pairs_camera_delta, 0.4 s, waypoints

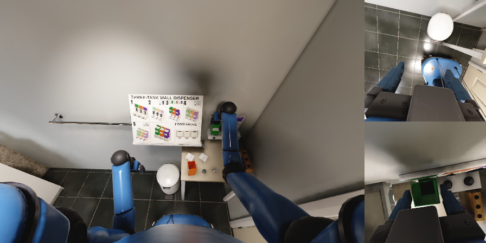R 245 4 849, 1 32 95, 100 3 -2, 67. L -289 305 750, 1 60 80, 100 2 -2, 94. Base. Camera 925, 0 -68 -74

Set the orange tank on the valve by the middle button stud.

R: position x=-2 y=-2 z=-31 rotation rx=-0.8 ry=+4.4 rz=+5.6 grip=+16 | L: position x=+0 y=+0 z=+0
